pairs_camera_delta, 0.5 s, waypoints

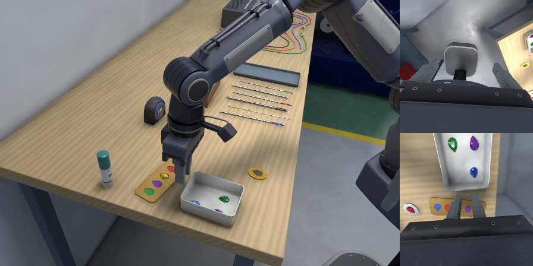R -37 88 676, -7 80 59, -35 54 -77, 20. L 268 112 340, -5 78 62, -59 -53 61, 110. Camera 555, 5 -78 -63

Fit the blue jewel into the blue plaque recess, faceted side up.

R: position x=+32 y=+23 z=-23 rotation rx=-1.8 ry=+0.4 rz=+0.6 | L: position x=+0 y=+0 z=+0 rotation rx=+0.0 ry=-0.1 rz=+0.1
